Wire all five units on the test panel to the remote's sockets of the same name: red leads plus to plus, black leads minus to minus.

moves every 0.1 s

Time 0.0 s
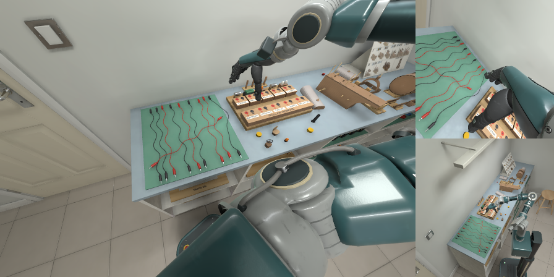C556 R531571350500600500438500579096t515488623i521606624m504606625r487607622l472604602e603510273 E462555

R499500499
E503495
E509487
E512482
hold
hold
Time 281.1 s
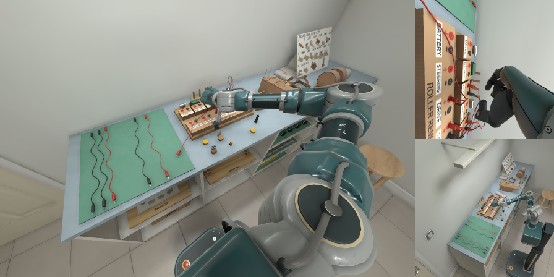C552 R506610396527567569408495540012t517528606i517566608m506544573r490541564l478540558e588555321 E464552

R474495467482500507500m500500501l501500501
R473496466483500507500r500500502l501500501
R474498466482500507500r500499501e492494507
R473498466482500507500r500499501l500499501e492494508
R473498466483500507500e491496508
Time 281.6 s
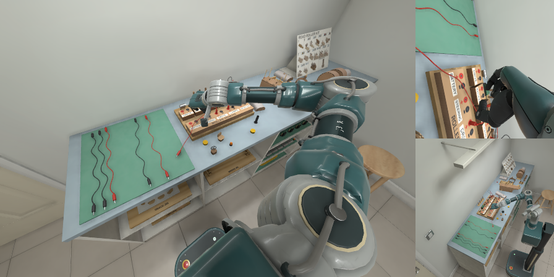C552 R492610378516589543409497541012t517528606i517567608m506544574r490540566l479539559e584554324 E464552

R474499466483500507500
R474499467482500507500
R476504469482500507500
R477508471483500507500
R480514475483500508500
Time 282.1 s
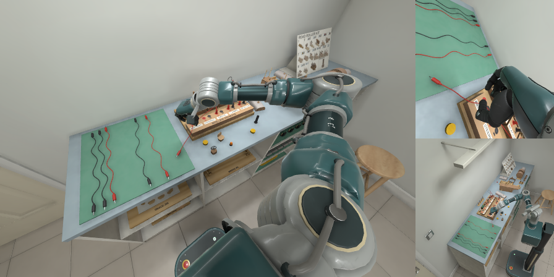C552 R478612360504599512409498542012t517528606i517567608m506544574r490540566l479539560e578554328 E464552

R483521479482500508500e493504505
R488528484482500507500
R490534488483499507500
R492540490483500507500
R494541492484500507500
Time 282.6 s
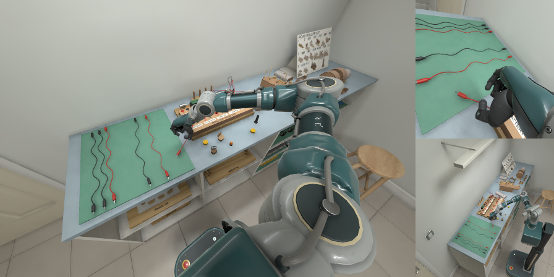C552 R471628351491597479409500542012t517528606i517567608m506544574r490540566l479539560e574559331 E464552

R496533494489500505500
R498523496495500503500
R499512497
hold
hold
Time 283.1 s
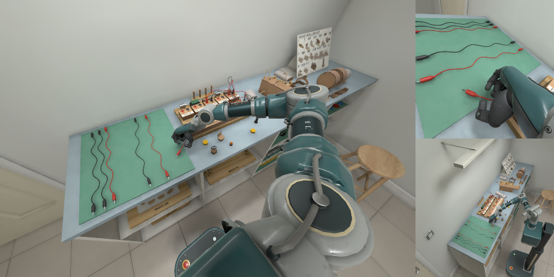C552 R469639349486594469409500542012t517528606i517567608m506544574r490540566l479539560e571564331 E464552

hold
R496504495500501500500
R493509491500502500500e492500504
R490513488500503500500
R490514488500503500500
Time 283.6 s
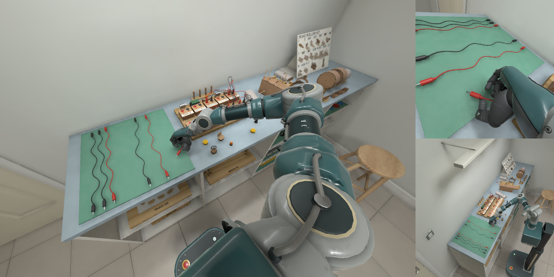C552 R466643346485594469410500545012t517528606i517567608m506544574r490540566l479539560e569564333 E464552

R493514490500502500500
R496511495
R498510497
R499509497
R499505498
